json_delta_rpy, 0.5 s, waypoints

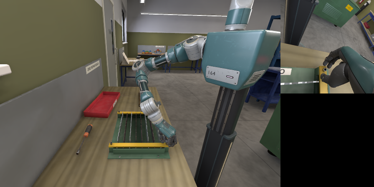R 273 -82 60, 0 -2 -100, -58 82 -2, 21, tips 15 29 124, 23 65 125, 6 65 125, -10 40 66, -21 39 59. Base. Camera 669 304 553, -47 -80 -38, -86 50 2

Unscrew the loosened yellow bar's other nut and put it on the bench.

{"arm": {"position": {"x": -1.6, "y": 1.1, "z": 0.2}, "rotation": {"roll": 1.0, "pitch": -1.1, "yaw": -51.7}, "thumb": {"thumb_x": 0.0, "thumb_y": -0.3, "thumb_z": 0.0}, "index": {"index_x": 0.0, "index_y": 0.3, "index_z": 0.0}, "middle": {"middle_x": 0.0, "middle_y": 0.4, "middle_z": 0.0}, "ring": {"ring_x": 0.0, "ring_y": -0.1, "ring_z": 0.0}, "little": {"little_x": 0.2, "little_y": 0.0, "little_z": -0.2}}}
